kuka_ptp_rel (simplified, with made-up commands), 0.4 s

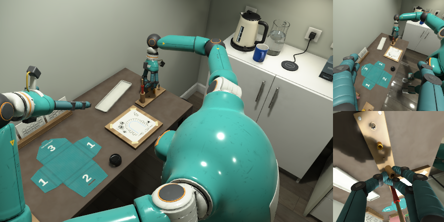R joints 43 86 -34 82 -71 83 32, 436 -466 87, -3 34 -94, -88 44 18, 0, tips 0 -8 143, 12 15 147, -12 -5 140. L joints 85 62 -7 100 -63 94 -102, 422 134 500, 13 -80 -59, -99 -15 -3, 126, tips 0 75 145, 12 -74 147, -12 -74 147. Torso joints 461. Base. Camera -18 533 999, 23 -67 -70, -93 -37 5

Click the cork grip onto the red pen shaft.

R: PTP_REL {A1 6.96, A2 6.11, A3 2.06, A4 2.53, A5 6.15, A6 6.14, A7 28.35}
